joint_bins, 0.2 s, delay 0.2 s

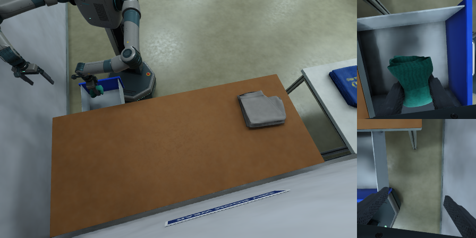R joints 96 44 -99 96 -87 85 -143, 637 -276 983, 0 0 -100, 24 -97 0, 124. L joints 85 20 -105 101 82 -75 18, 560 38 844, 0 0 -100, -90 -43 0, 43. Torso joints 730. Base. Camera 1169 725 2034, -39 -3 -92, -17 98 4

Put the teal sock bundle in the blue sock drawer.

128 128 128 128 128 128 128 247 119 125 124 120 120 134 126 86 128 128 128 128
